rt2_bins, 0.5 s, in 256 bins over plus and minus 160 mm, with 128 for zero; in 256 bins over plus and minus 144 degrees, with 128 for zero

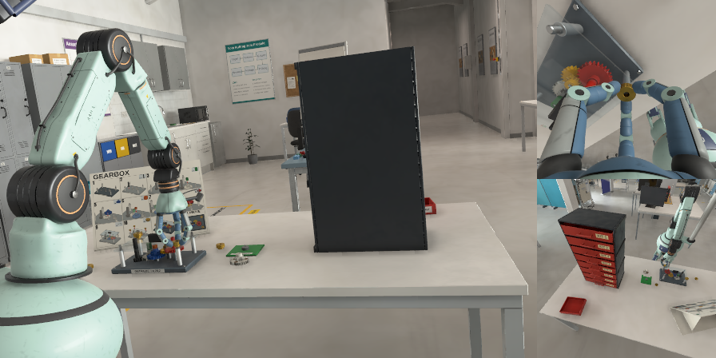R 374 130 90, -1 0 -100, -77 -64 1, 21, tips 0 -18 145, 15 9 145, -17 9 146. Base. Camera -524 -1008 472, 75 64 -16, 63 -77 -12

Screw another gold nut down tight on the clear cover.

0 128 128 127 128 128 127 203 128 114 133 145 135 135 110 138 137 128 128 128
